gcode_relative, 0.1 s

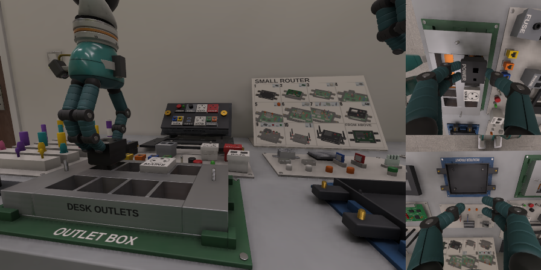R 414 -231 216, 0 0 -100, 0 100 0, 30, tips 0 -24 146, 12 23 147, -12 23 147. L 445 206 81, -1 0 -100, 100 -4 -1, 40, tips 0 29 145, 12 -28 147, -12 -28 147. Base. Camera 184 10 132, 98 11 -16, 11 -99 0

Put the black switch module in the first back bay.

T1 G91 G1 X0.0 Y0.0 Z0.0 A0.0 B0.0 C0.0 S30.8
T2 G91 G1 X-1.0 Y0.7 Z-4.1 A-0.6 B0.4 C0.0 S24.5
